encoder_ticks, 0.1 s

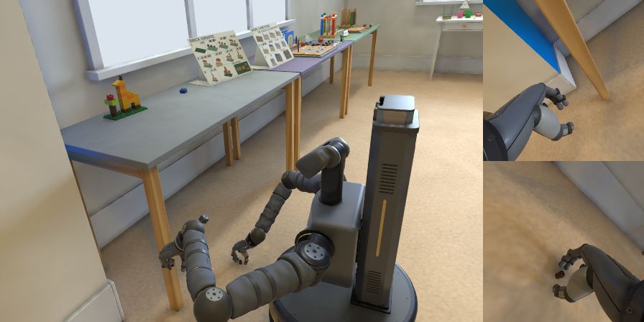R joints 68 40 -118 96 17 -55 110, 515 -216 22, 0 0 -100, 98 -20 0, 38, tips 15 19 124, 23 73 125, 6 73 125, -10 40 66, -22 39 59. L joints 109 61 -102 117 68 -70 60, 539 250 388, 0 0 -100, -100 0 0, 34, tips 15 -22 125, 24 -72 125, 6 -71 125, -10 -40 66, -21 -39 59. Torso joints 26. Base. Camera -103 1011 1266, 38 -81 -44, -92 -39 -6
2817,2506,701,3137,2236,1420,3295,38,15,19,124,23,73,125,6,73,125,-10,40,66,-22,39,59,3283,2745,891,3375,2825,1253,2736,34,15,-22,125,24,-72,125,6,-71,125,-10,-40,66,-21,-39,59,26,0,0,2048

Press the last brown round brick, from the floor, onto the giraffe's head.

2817,2506,702,3136,2236,1420,3295,34,15,23,124,23,69,125,6,69,125,-10,40,65,-22,39,59,3283,2745,891,3375,2825,1253,2736,34,15,-22,125,24,-71,125,6,-71,125,-10,-40,66,-21,-39,59,26,0,0,2048
